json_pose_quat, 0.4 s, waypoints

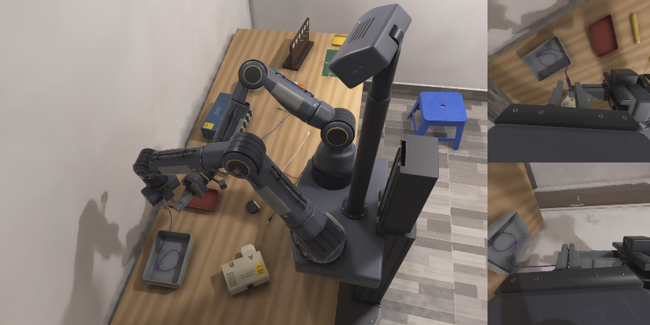R 538 155 275, 34 93 -14, 1 15 99, 2. L 564 157 302, 1 0 -100, -51 -86 0, 22. Base. Camera 31 677 1372, 25 -54 -80, -96 -26 -12
{"right": {"position": [0.538, 0.155, 0.275], "rotation": [0.128, 0.119, 0.746, 0.642], "gripper": 0.002}, "left": {"position": [0.564, 0.157, 0.302], "rotation": [0.001, -0.965, 0.264, -0.006], "gripper": 0.022}, "base": [0.000, 0.000, 0.000]}

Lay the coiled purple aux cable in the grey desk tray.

{"right": {"gripper": 0.000}, "left": {"position": [0.564, 0.157, 0.285], "rotation": [0.002, -0.973, 0.229, -0.007], "gripper": 0.025}}
